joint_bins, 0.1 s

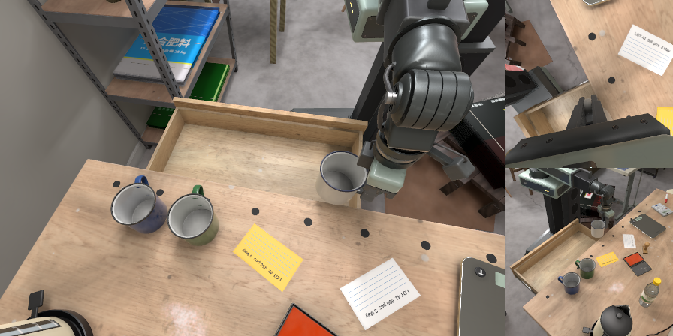R joints -79 105 4 -89 101, 154 619 218, -6 2 -100, 38 92 0, 14. Torso joints 694. Camera 352 841 710, 8 -48 -87, -100 -6 -7

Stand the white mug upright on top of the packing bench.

127 136 128 127 115 1 128
